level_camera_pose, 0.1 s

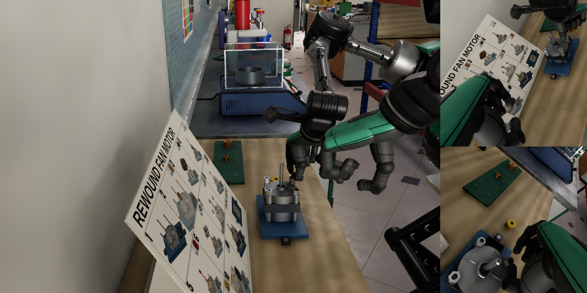R 156 415 789, -9 99 -7, -6 6 100, 8, tips 17 30 107, 18 64 108, 6 43 74, -10 40 65, -21 39 59. L 178 277 486, -1 100 1, 76 1 -65, 8, tips 17 -30 106, 18 -64 108, 6 -43 75, -10 -40 66, -22 -39 60. Base. Camera 1363, -1 39 92, 100 3 0
R539604447491599493494506600008t500500500i500500500m500500500r500500500l500500500 L545569372499600501576501435008t500500500i500500500m500500500r500500500l500500500 B500500500

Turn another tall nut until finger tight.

R539601451492599492482506598008m500500501r500500501l501500499 L544572377499600501586501448009m501500500r501500500
